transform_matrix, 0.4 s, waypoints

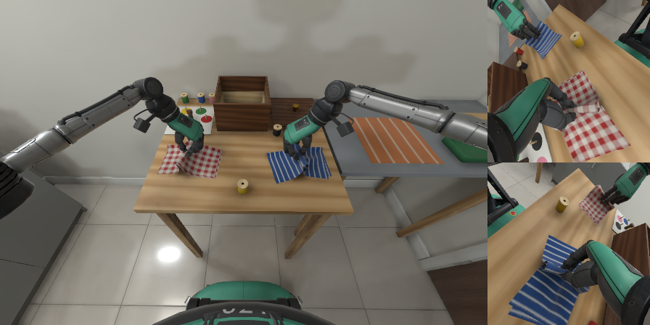R 519 -175 47, -1 -21 -98, -2 98 -21, 0, tips 15 37 125, 24 49 125, 7 50 125, -10 40 61, -21 39 55. L 534 176 46, 1 21 -98, 5 98 21, 0, tips 13 -32 124, 23 -44 124, 6 -47 124, -10 -40 58, -21 -40 53. Base. Head 0 45. Camera 129 0 500, 62 0 -78, 0 -100 0
right matrix: -1.000 -0.016 -0.006 0.519 -0.014 0.978 -0.208 -0.175 0.009 -0.207 -0.978 0.047; gripper: 0.000; thumb: 0.015 0.037 0.125; index: 0.024 0.049 0.125; middle: 0.007 0.050 0.125; ring: -0.010 0.040 0.061; little: -0.021 0.039 0.055
left matrix: -0.999 0.049 0.011 0.534 0.050 0.977 0.206 0.176 0.000 0.206 -0.979 0.046; gripper: 0.000; thumb: 0.013 -0.032 0.124; index: 0.023 -0.044 0.124; middle: 0.006 -0.047 0.124; ring: -0.010 -0.040 0.058; little: -0.021 -0.040 0.053
base: 0.000 0.000 0.000
head: -0.002 0.785

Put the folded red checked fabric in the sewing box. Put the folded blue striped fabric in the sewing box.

right matrix: -1.000 -0.015 -0.006 0.520 -0.013 0.959 -0.283 -0.175 0.010 -0.283 -0.959 0.060; thumb: 0.016 0.052 0.120; index: 0.022 0.042 0.122; middle: 0.006 0.043 0.122; ring: -0.010 0.041 0.057; little: -0.021 0.041 0.052
left matrix: -0.999 0.049 0.011 0.535 0.050 0.961 0.274 0.176 0.003 0.274 -0.962 0.059; thumb: 0.016 -0.044 0.121; index: 0.021 -0.041 0.123; middle: 0.006 -0.042 0.122; ring: -0.011 -0.042 0.056; little: -0.021 -0.042 0.051
